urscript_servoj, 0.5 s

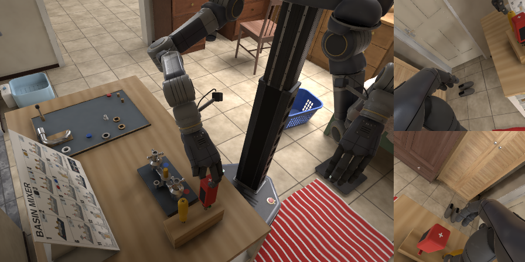R joints 6 70 -66 61 77 -67 -27, 563 83 1112, -1 -1 -100, 30 95 -1, 60, tips 15 9 125, 24 84 125, 6 84 125, -10 40 66, -21 39 59. L joints 76 30 -33 130 45 -115 -8, 346 352 1166, 0 0 -100, -100 0 0, 96, tips 15 12 123, 21 -106 124, 4 -106 125, -13 -107 122, -28 -104 102. Torso joints 750. Base. Camera 937 320 1693, -58 -43 -70, -62 78 4
servoj([0.1086, 1.2287, -1.1521, 1.0566, 1.3387, -1.1665, -0.4666]) # right
rq_move(96) # right
set_thumb([0.015, 0.009, 0.125]) # right
set_index([0.024, 0.084, 0.125]) # right
set_middle([0.006, 0.084, 0.125]) # right
set_ring([-0.010, 0.040, 0.066]) # right
set_little([-0.021, 0.039, 0.059]) # right
servoj([1.3186, 0.5196, -0.5694, 2.2773, 0.7792, -2.0091, -0.1373]) # left
rq_move(0) # left
set_thumb([0.015, 0.012, 0.123]) # left
set_index([0.021, -0.106, 0.124]) # left
set_middle([0.004, -0.106, 0.125]) # left
set_ring([-0.013, -0.107, 0.122]) # left
set_little([-0.028, -0.104, 0.102]) # left
set_torso([0.750])
set_base([0.000, 0.000, 0.0000])

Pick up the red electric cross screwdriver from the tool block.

servoj([0.0813, 1.2026, -1.1556, 1.0224, 1.3207, -1.1276, -0.4825]) # right
rq_move(95) # right
set_index([0.024, 0.085, 0.125]) # right
set_middle([0.006, 0.084, 0.126]) # right
set_ring([-0.010, 0.040, 0.067]) # right
set_little([-0.022, 0.039, 0.059]) # right
servoj([1.3189, 0.5199, -0.5685, 2.2767, 0.7806, -2.0094, -0.1374]) # left
set_base([0.000, 0.000, -0.0003])
